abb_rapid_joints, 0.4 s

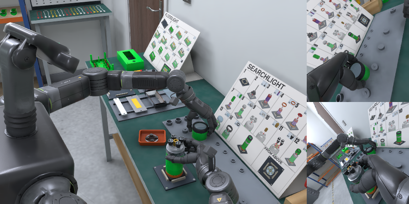R joints 71 55 -72 108 -42 28 -167, 465 -44 913, -40 88 -26, 91 41 0, 68, tips 15 6 124, 21 88 125, 4 89 125, -13 89 122, -28 91 109. L joints 93 25 -80 67 88 -57 -12, 664 76 833, 1 0 -100, -64 77 0, 56, tips 15 -12 124, 21 -83 126, 4 -82 125, -13 -80 122, -27 -82 110. Torso joints 178. Base. Camera 33 -611 1533, 44 72 -53, 85 -52 0
T_ROB_R: MoveAbsJ [71.5,55.4,-71.7,108.4,-42.1,28.3,-166.7], vmax, fine, tool0;
T_ROB_R: g_MoveTo 67.8;
T_ROB_R: Set_thumb [14.8,5.6,124.3];
T_ROB_R: Set_index [20.9,88.2,125.3];
T_ROB_R: Set_middle [4.3,88.6,125.3];
T_ROB_R: Set_ring [-12.5,89.1,121.5];
T_ROB_R: Set_little [-27.6,90.9,108.6];
T_ROB_L: MoveAbsJ [92.6,25.5,-80.2,66.5,88.2,-56.8,-11.9], vmax, fine, tool0;
T_ROB_L: g_MoveTo 55.8;
T_ROB_L: Set_thumb [15.2,-12.0,124.4];
T_ROB_L: Set_index [21.0,-83.2,125.6];
T_ROB_L: Set_middle [4.1,-82.4,125.5];
T_ROB_L: Set_ring [-12.7,-80.0,121.6];
T_ROB_L: Set_little [-27.5,-81.9,109.5];
Set_torso [177.5];
Set_base [0.0,0.0,0.0];

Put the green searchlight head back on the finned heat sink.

T_ROB_R: g_MoveTo 67.7;
T_ROB_R: Set_thumb [14.7,5.7,124.3];
T_ROB_R: Set_index [20.7,88.2,125.2];
T_ROB_R: Set_middle [4.3,88.4,125.3];
T_ROB_R: Set_ring [-12.6,89.5,121.5];
T_ROB_R: Set_little [-27.4,90.3,108.9];
T_ROB_L: g_MoveTo 36.0;
T_ROB_L: Set_thumb [19.9,-62.2,106.8];
T_ROB_L: Set_index [20.5,-52.5,118.4];
T_ROB_L: Set_middle [4.7,-64.3,121.2];
T_ROB_L: Set_ring [-12.7,-76.7,121.6];
T_ROB_L: Set_little [-27.5,-77.9,109.3];
Set_base [-0.2,-0.1,0.0];
